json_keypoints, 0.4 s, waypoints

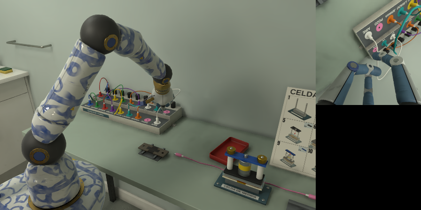R 602 -37 149, 50 34 -80, 67 44 60, 24, tips 0 22 119, 17 9 146, -17 9 147. Base. Camera -259 -603 626, 75 52 -41, 55 -83 -5
{"arm": {"points": [542.1, -77.6, 244.5, 587.6, -47.0, 135.4, 617.0, -27.6, 162.1], "thumb": [0.0, 21.5, 119.4], "index": [17.1, 9.3, 146.3], "middle": [-16.8, 9.4, 146.5]}, "base": [0.0, 0.0, 0.000]}

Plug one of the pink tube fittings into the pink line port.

{"arm": {"points": [530.5, -86.9, 269.5, 558.2, -81.7, 150.8, 598.2, -75.2, 168.6], "index": [17.6, 9.2, 146.4], "middle": [-16.7, 9.4, 146.5]}, "base": [0.0, 0.2, 0.000]}
